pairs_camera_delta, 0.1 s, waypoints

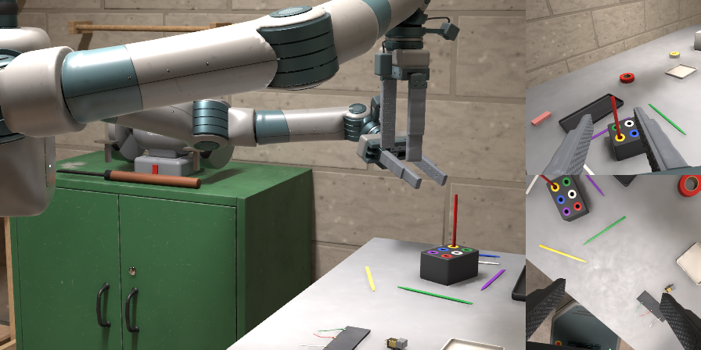R 232 -46 1465, -1 98 19, 17 18 -97, 128. L 334 9 1753, 47 49 -73, -87 10 -49, 56. Camera 510, 0 -98 -19

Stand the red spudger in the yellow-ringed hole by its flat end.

R: position x=+0 y=+1 z=-1 rotation rx=+0.0 ry=+0.0 rz=+0.0 | L: position x=-8 y=-15 z=+10 rotation rx=+0.0 ry=+0.2 rz=+0.0
